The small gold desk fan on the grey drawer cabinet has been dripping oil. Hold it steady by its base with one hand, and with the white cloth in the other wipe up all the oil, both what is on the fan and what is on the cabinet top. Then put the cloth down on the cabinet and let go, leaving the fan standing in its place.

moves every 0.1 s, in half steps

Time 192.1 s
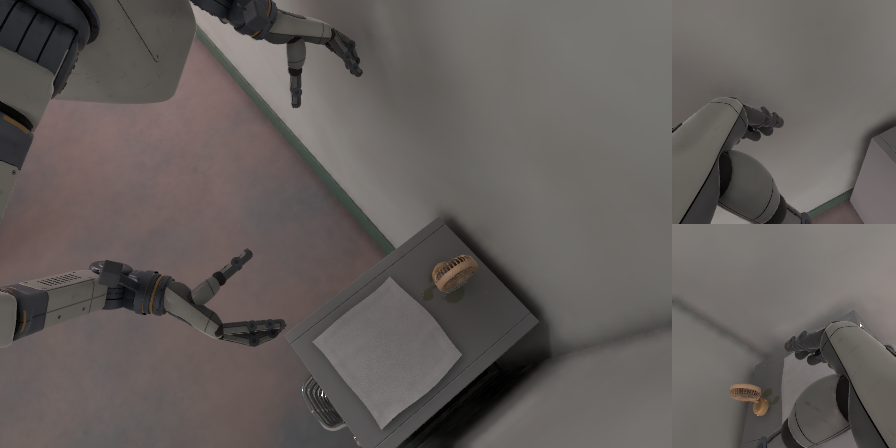C567 R460660290587518546544516412096t515488623i521606624m504606625r487607622l472604602e399590267 L485646373522590463414500448096t515512623i521394624m504394625r487393622l472396602e439646429

hold
Rm500498500
Ri498500500m500481499r500489501l500498501
Ri496500500m500456485r500458494l502476507
Ri495500500m502445462r502437467l506446496
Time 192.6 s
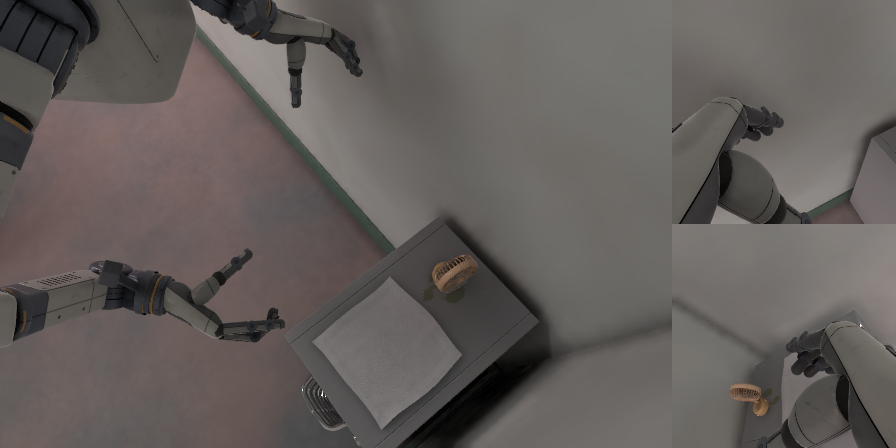C567 R460660290587518546544516412085t515488623i518605624m504572617r487577620l473589608e399590267 L485646373522590463414500448096t515512623i521394624m504394625r487393622l472396602e439646429

Rm502459456r503450448l507439468
Ri498500500m502483469r502477457l505462455
Rl501489465
Rm500499494l500500486
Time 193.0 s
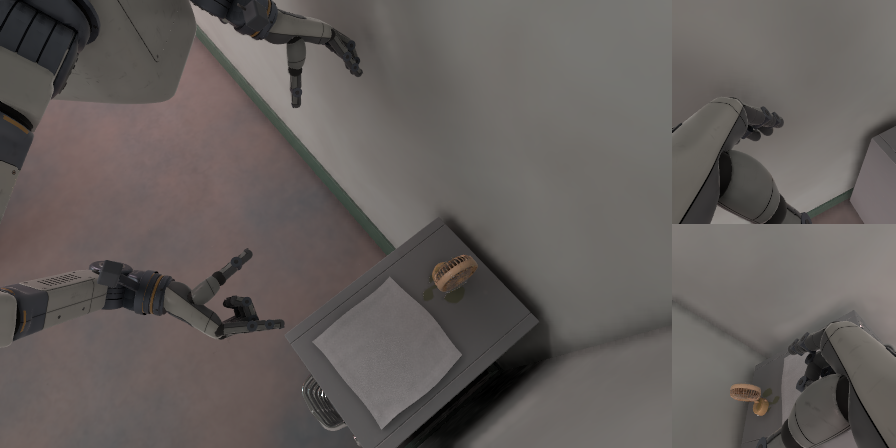C567 R460660290587518546544516412072t515488623i516605624m506544578r490539571l478538564e399590267 L485646373522590463414500448096t515512623i521394624m504394625r487393622l472396602e439646429

Rm500500496r500500498l500502495
Rr500500498l500501497 Lm500502500
Rr500500498 Li498500500m500519499r500511501l500502501
Rr500500498l501500499 Li496500500m500544485r500542494l502524507
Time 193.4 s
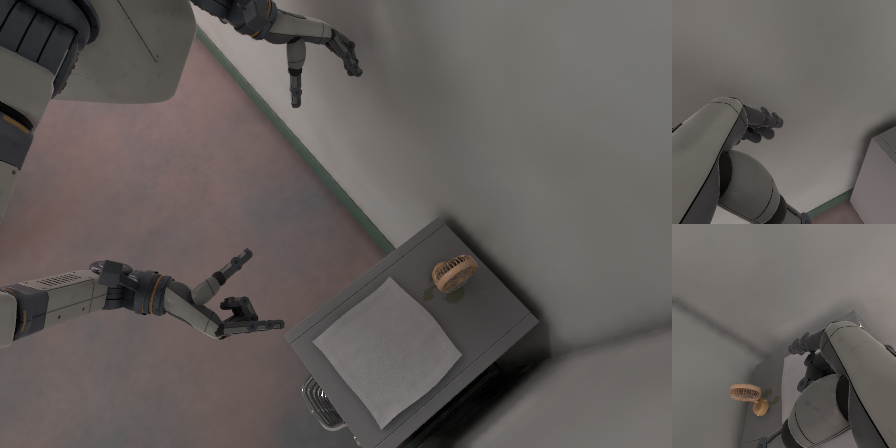C567 R460660290587518546544516412072t515488623i515605624m506544575r490539568l478539560e399590267 L485646373522590463414500448096t515512623i520394624m504406625r487401622l472398603e439646429

Rl501500499 Li495500500m502555462r502563467l506554496
Lm502541456r503551448l507561468
Rr500501499 Li498500500m502517469r502523457l505538455
Ll501511465
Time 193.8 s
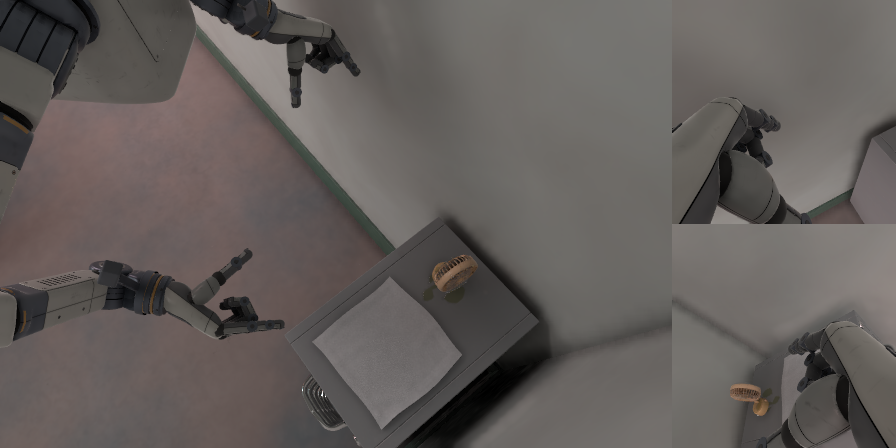C567 R460660290587518546544516412072t515488623i515605624m506544575r490540567l479539560e399590267 L485646373522590463414500448071t515512623i516395624m506456579r490461572l479462570e439646429

Rr500501499 Lm500501494l500500486
Lm500500496r500500498l500498495
Lr500500498l500499497
R506500503500498500500 Lr500500498
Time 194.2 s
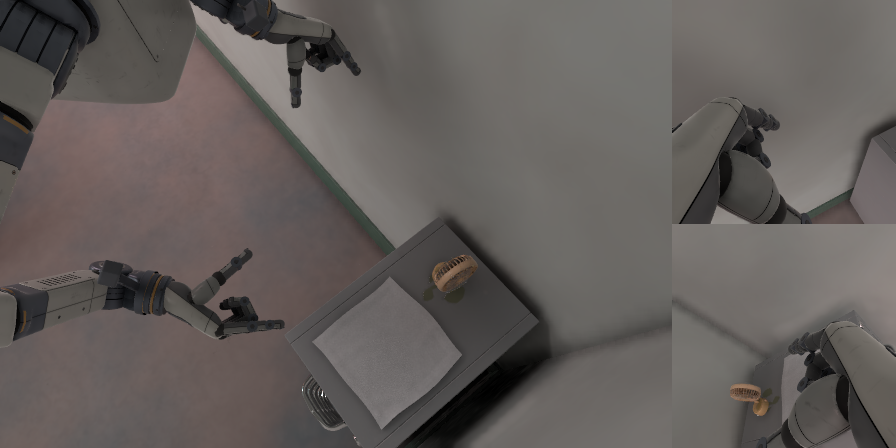C567 R460660290587518546544516412072t515488623i515605624m506544575r490540566l479539560e399590267 L485646373522590463414500448072t515512623i515395624m506456575r490461569l478461561e439646429

R515502510502496499500 Lr500500498l501500499
R523502516504494500500 Ll501500499
R533500520504490500500
R541498527504486500500 Lr500499499
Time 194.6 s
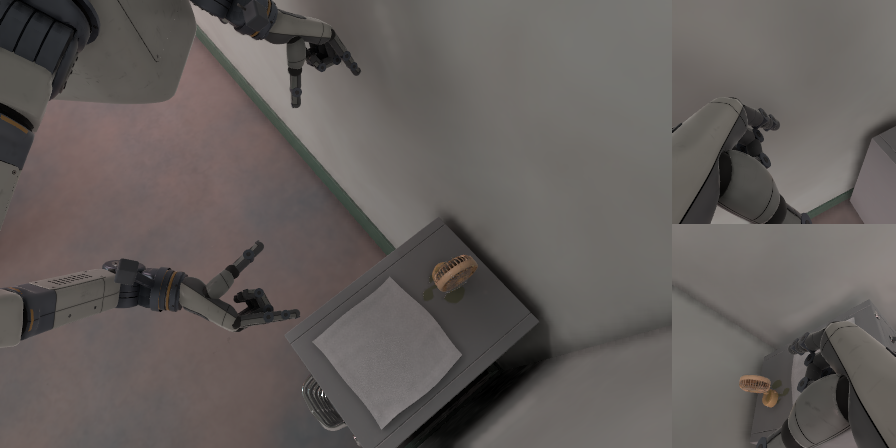C567 R465660293584516551548518414072t515488623i515605624m506544575r490540566l479539560e399592267 L485646373522590463414500448072t515512623i515395624m506456575r490461567l479461560e439646429

R549498532503484498500e491514505
R553494536503482498500e490516506 Lr500499499
R558490536502480499500e494516506
R563486537497478499500e496516505
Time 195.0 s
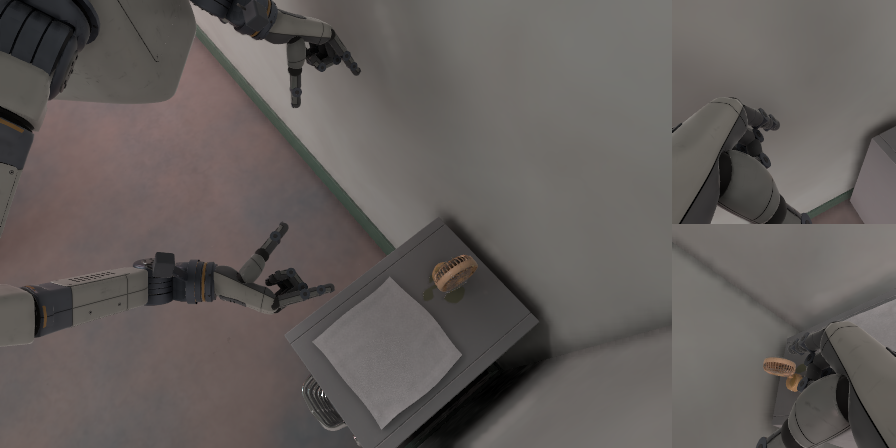C567 R478658302576514564561519423072t515488623i515606624m506544575r490540566l479539560e397595268 L485646373522590463414500448072t515512623i515395624m506456575r490460566l479461560e439645429

R565482536496476500500e497520506
R564476534493476500500e497520506
R564472530489476502500e498522508
R561470522485478502500e498522508
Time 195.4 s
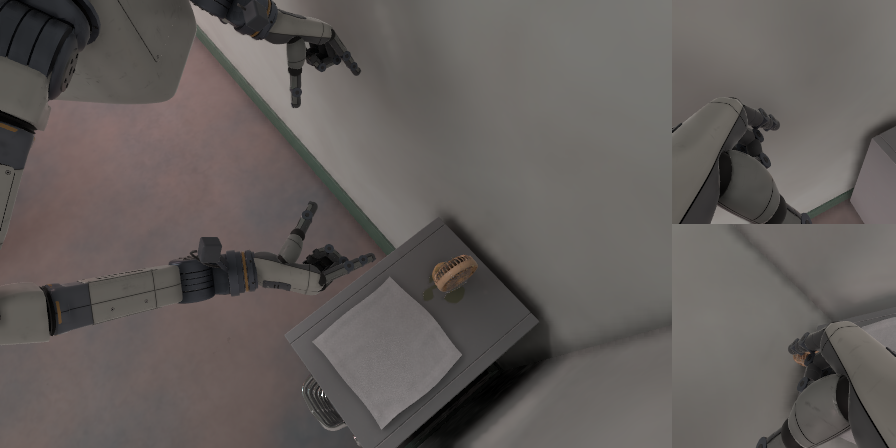C567 R490654309565517574573515433072t515488623i515606624m506544575r490540566l479539560e396600270 L485646373522590463414500448072t515512623i515395624m506456575r490460566l479461560e439646429

R558468512480480502500e499524510
R554466501477484504500e499524510
R550464490475488505500e499524510
R544464481474490506500e502526511
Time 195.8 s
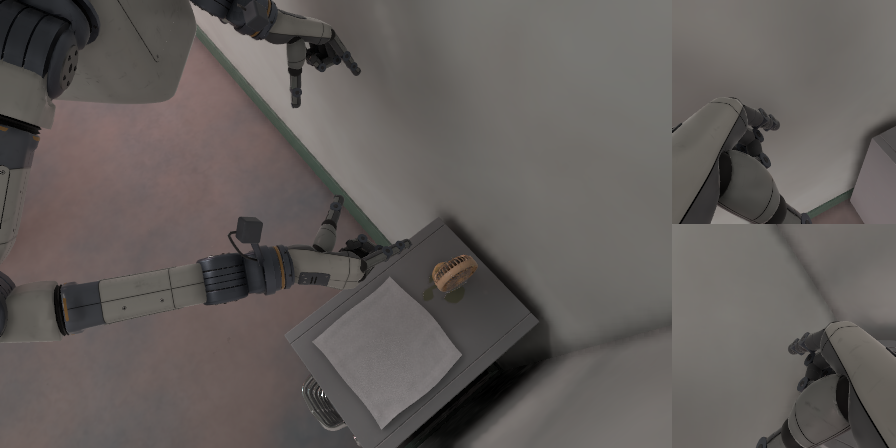C567 R503646310553534577581506442072t515488623i515606624m506544575r490540566l479539560e396605272 L485646373522590463414500448072t515512623i515395624m506456575r490460566l479461560e439646429

R537464469472496507500e501528513
R530464457471500510500e501528513
R523466447472506512500e504528514
R516466440475510512500e505528513
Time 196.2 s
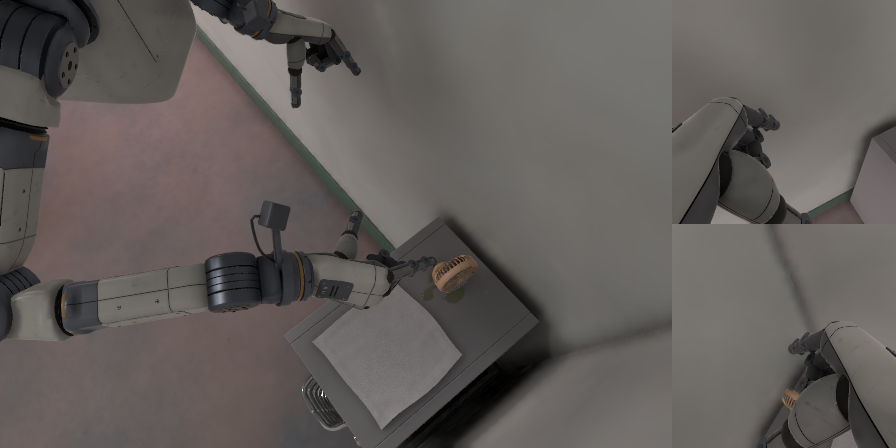C567 R509640301551552569581500441072t515488623i515606624m506544575r490540566l479539560e397611274 L485646373522590463414500448072t515512623i515395624m506456575r490460566l479461560e439646429

R507468436478514513500e505526513
R499470436480516514500e507522512
R493472437482516513500e507522512
R489474437486518513500e509520511
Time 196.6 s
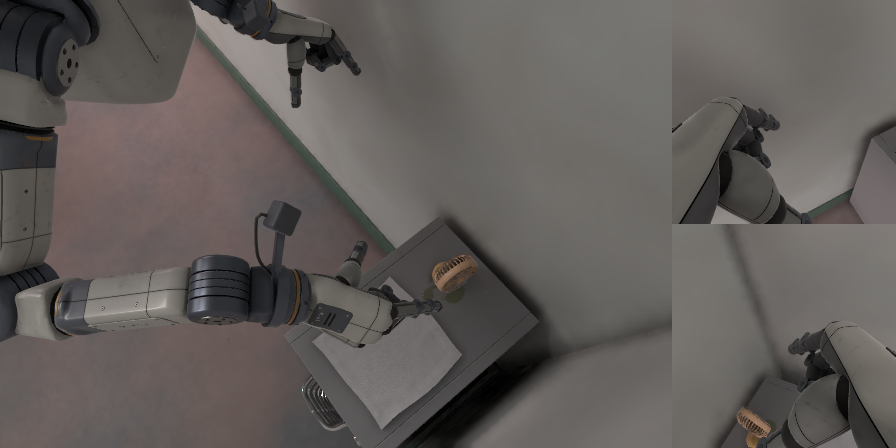C567 R509633286552566554573498432072t515488623i515606624m506544575r490540566l479539560e399616277 L485646373522590463414500448072t515512623i515395624m506456575r490460566l479461560e439646429

R484478440488518512500e509518511
R481482448491516512500e508514509
R479484457493516511500e507512508
R481486463495514507500e506510506
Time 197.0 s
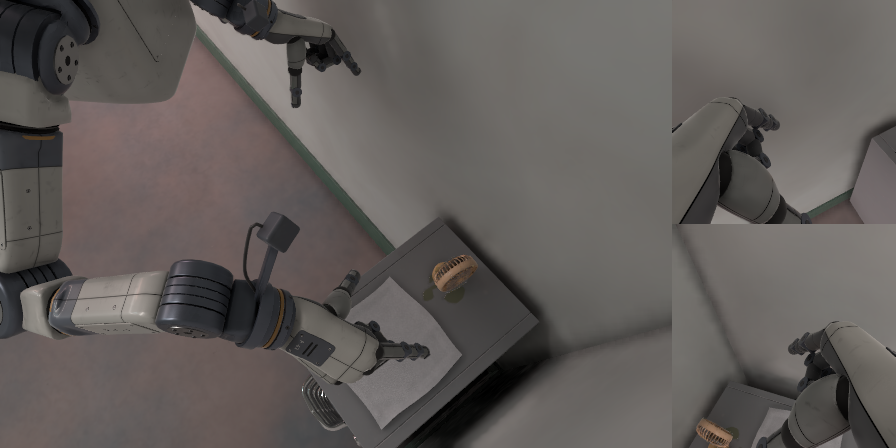C567 R505629274552574542564499423072t515488623i515606624m506544575r490540566l479539560e400619279 L485646373522590463414500448072t515512623i515395624m506456575r490460566l479461560e439645429

R484490472497510506500e505508504
R488494479499508505500e504504502
R493496488e501502502
hold
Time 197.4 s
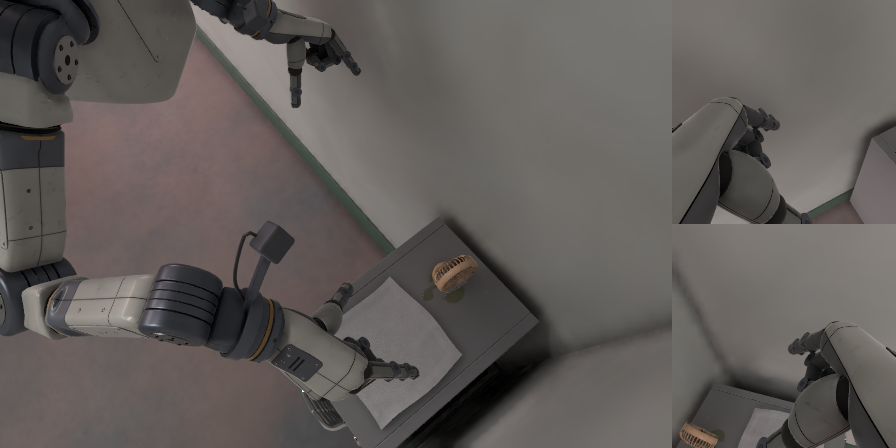C567 R502628269552576538559500419072t515488623i515606624m506544575r490540566l479539560e401621280 L485646373522590463414500448072t515512623i515395624m506456575r490460566l479461560e439645429

hold
hold
L503498498499500498500
R500500500500502500500 L513494490495498491500
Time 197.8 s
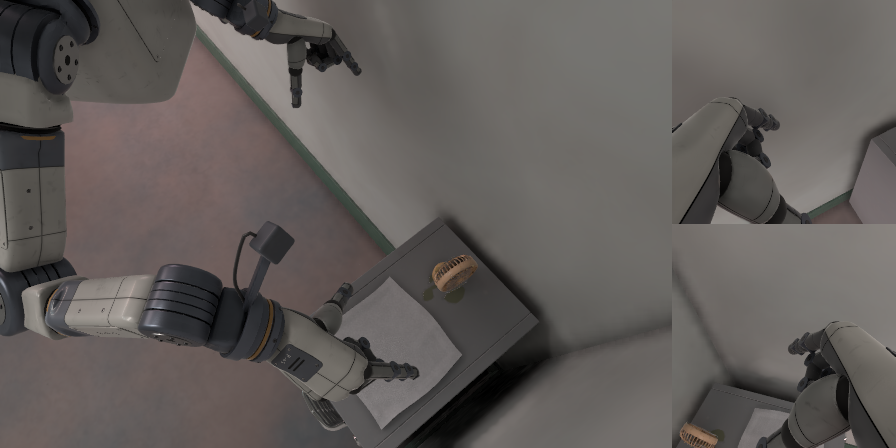C567 R502628268552576538559500419072t515488623i515606624m506544575r490540566l479539560e401621280 L486646372524590463415501448072t515512623i515395624m506456575r490460566l479461560e439645429

L529488478492496482500e516498500
L543482466487496473500e528494500
L554472454479496464500e533492501
L561462441472500456500e538490501
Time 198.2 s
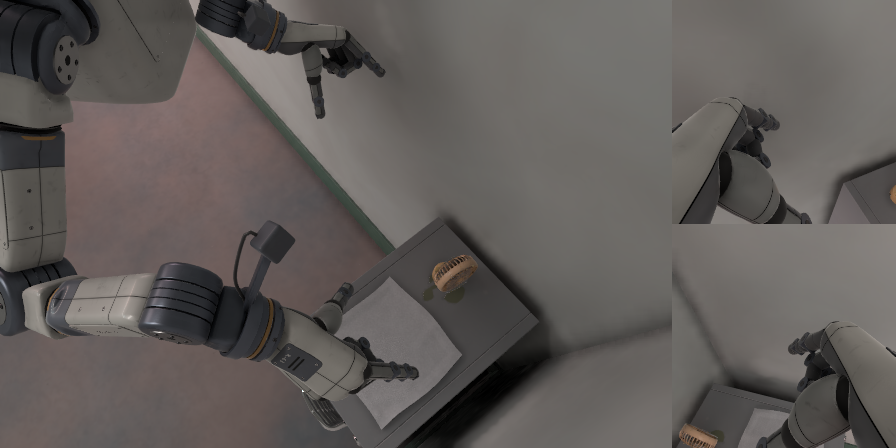C567 R502628269552576538559500419072t515488623i515606624m506544575r490540566l479539560e401621280 L497640363544576453418514445072t515512623i515394624m506456575r490460566l479461560e444644429

L561454430469506451500e543486503
L553450420467514447500e549482504
L542450413464524447500e551480505
L527454408465534451500e554476505
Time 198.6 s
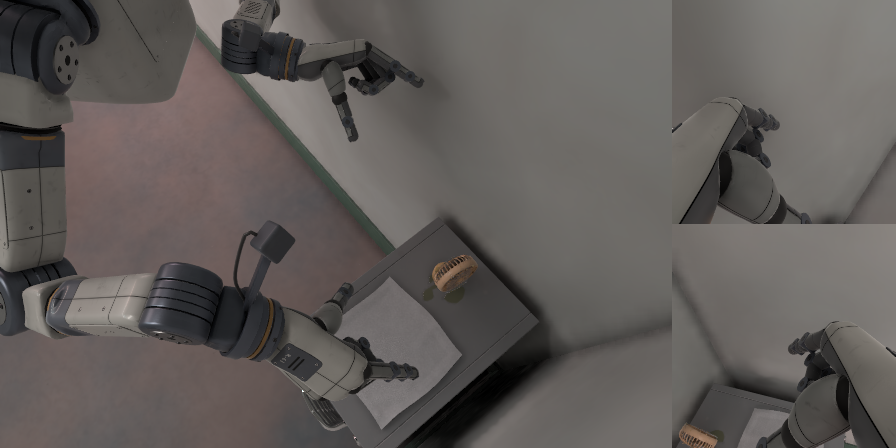C567 R502628269552576538559500419072t515488623i515606624m506544575r490540566l479539560e401621280 L508628344559541431420532450072t515512623i515394624m506456575r490460566l479461560e454641429

L513466407469542455500e554472505
L500482412476550463500e550470506
L490502420486554471500e548470507
L502500499498502501500
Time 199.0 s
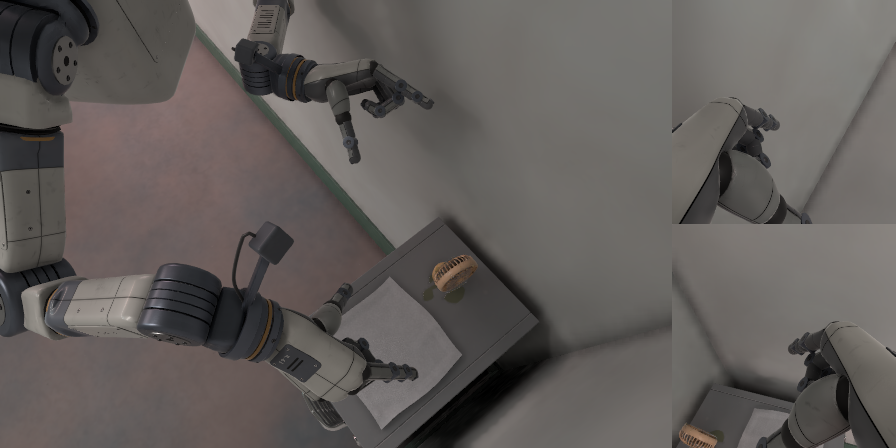C567 R502628268552576538559500419072t515488623i515606624m506544575r490540566l479539560e401621280 L508624334552525419418540459072t515512623i515394624m506456575r490460566l479461560e461637429

hold
L501502502500500500500
hold
hold
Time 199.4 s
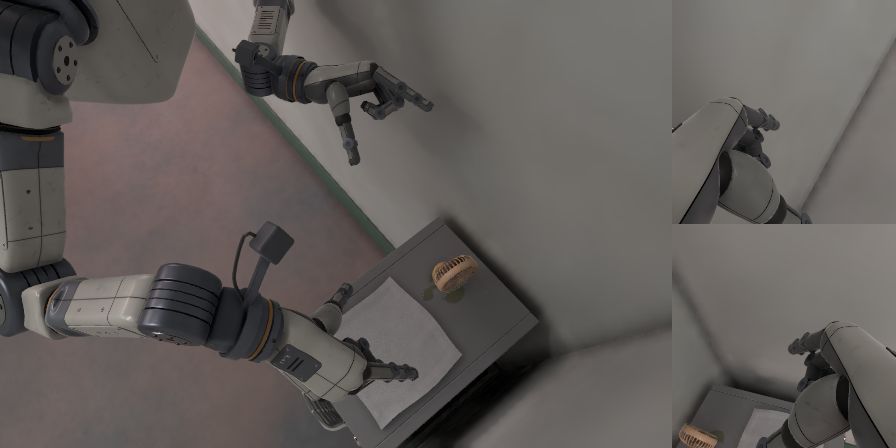C567 R502628268552576538559500419072t515488623i515606624m506544575r490540566l479539560e401621280 L508625334552525418418540460072t515512623i515394624m506456575r490460566l479461560e461637429

L503500501
Le484510496
Le469518495
Le466518494
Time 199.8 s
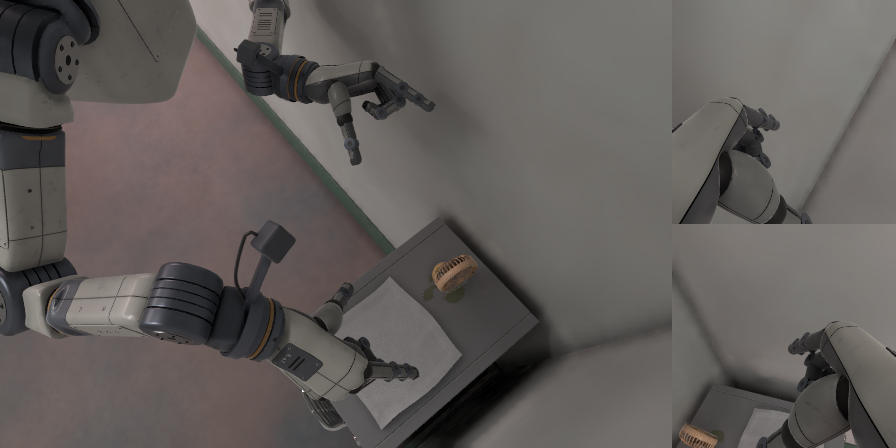C567 R502628269552576538559500419072t515488623i515606624m506544575r490540566l479539560e401621280 L509625334552525418417540460072t515512623i515394624m506456575r490460566l479461560e458639429

L498500501
hold
hold
hold
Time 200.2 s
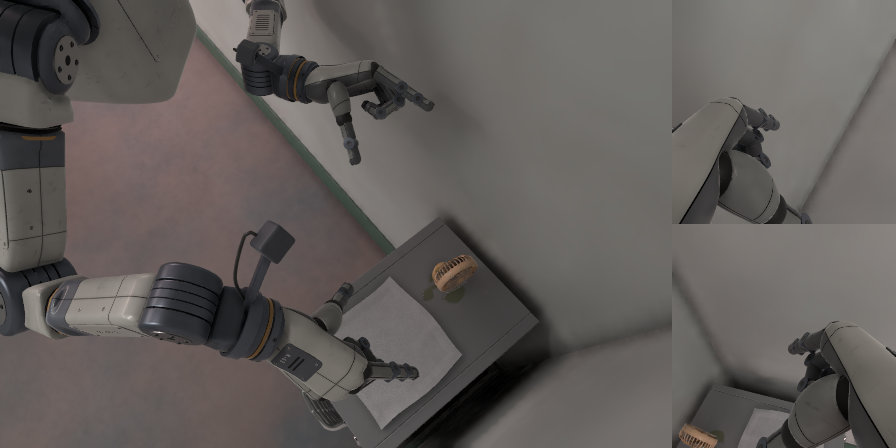C567 R502628268552576538559500419072t515488623i515606624m506544575r490540566l479539560e401621280 L508625334552525418418540460072t515512623i515394624m506456575r490460566l479461560e456640428

Rt500509502i500491502 L510512494502498508500t500491502i500508502
Rt500512501i500489501 L521524488505494516500t500488501i500511501
Rt500512501i500487501 L530532480506492522500t500488501i500513501
Rt500511500i500489500 L535540477507492528500i500505500
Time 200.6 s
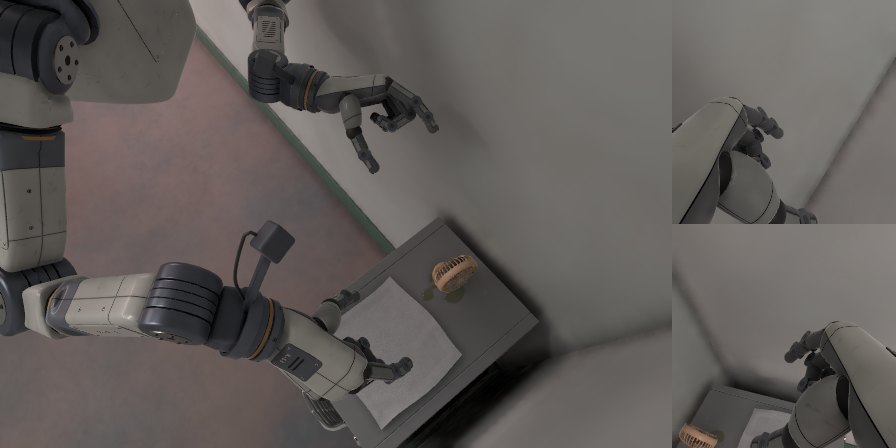C567 R502628268552576538559500419052t515500625i515592625m506544575r490540566l479539560e401621280 L514631331551534421415530457053t515500625i515408625m506456575r490460566l479461560e456640424

Rt500511500i500488500 L540544477508490530500t500489501i500511501m500500498r500500499l500500499
Rt500511500i500488500 L538544478508490530500t500496500i500504500m500500499l500501500
Rt500511500i500495500 L538544478508492530500t500490500i500511500m500500499l500500499e520482456
Rt500503500i500495500 L538542478508492530500t501476497i501524497m500500497r500500497l500500498e536472463
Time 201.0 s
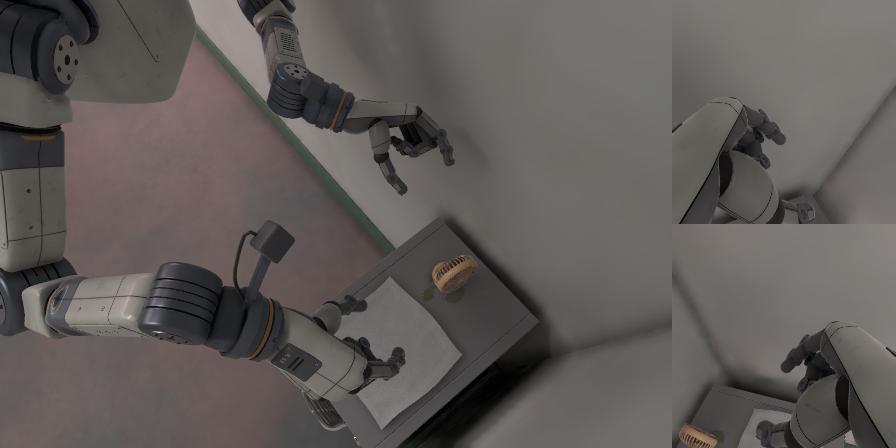C567 R502627268552576538559500419033t515514625i516580626m506544575r490540566l479539560e401621280 L522641326547550427413513453038t515490625i515418626m506456573r490460565l479461559e459638414

Rt500502500 L535536480508492525500t500502500i500497500m500500501r500500501l500500501e541468467
Rt500502500 L529532483508492521500t500509500r500500501e537470472
Rt500503500 L523526489506494518500i499484500m500500502e528476477
Rt500507499i500491499m500500499r500500499l500500499 L517518490504496514500e519482482
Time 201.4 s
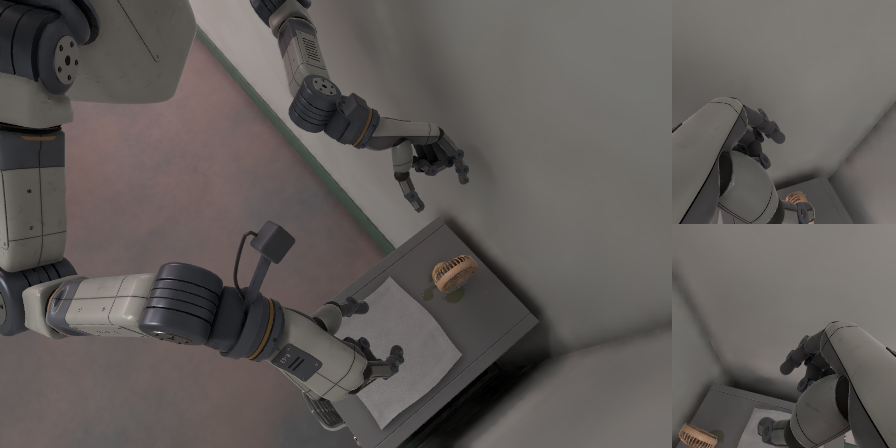C567 R502628268552576538559500419029t515516625i516577625m506544575r490540566l479539560e401621280 L528648322542560432414502449044t515493625i515412625m506456574r490460566l478461560e467632407

Rt500501500i500499500l500499500 L509508495502498508500
L503502498
Rt500498500l500500501
Ri499502500m500500501
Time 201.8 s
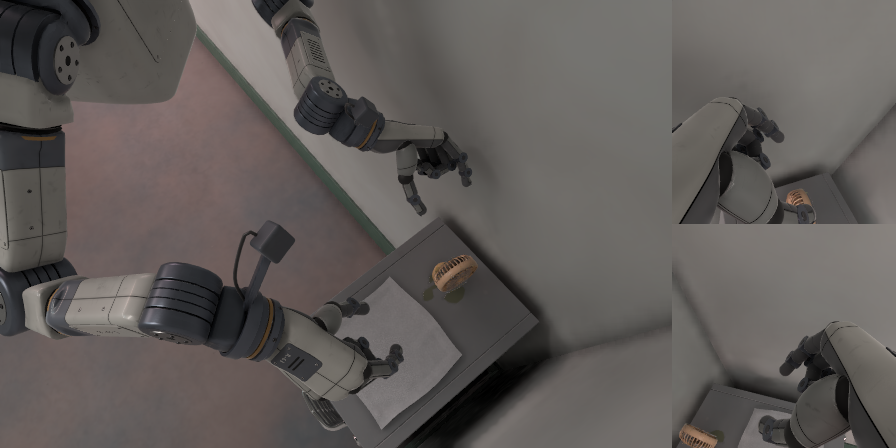C567 R502628268552576538559500419028t515517624i516576625m506544574r490540566l479539560e401621280 L529649322541562433415500448046t515495625i515412625m506456574r490460566l478461560e468630406

hold
R500506500 L498506501
R500516500e500516500 L498516501e500516500
R500530500e500530500 L500528500e500530500
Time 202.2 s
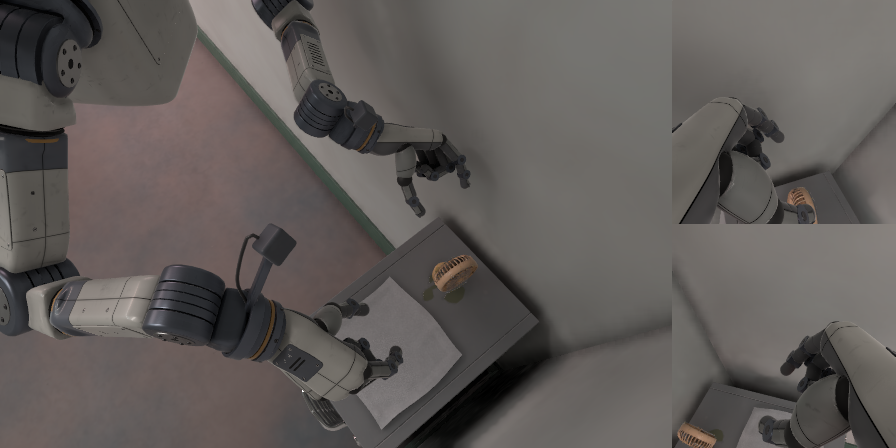C567 R502629269552576538559500419029t515517624i515577625m506544575r490540566l479539560e401622280 L529651322541562433414500448046t515495625i515412625m506456574r490460566l478461560e468632406

R500538500e500538500 L502538499e500538500
R500544500e499542503 L500546500e498540501
R500550500e498544504 L500550500e498542501
R500544500e498542501 L500544500e500542500
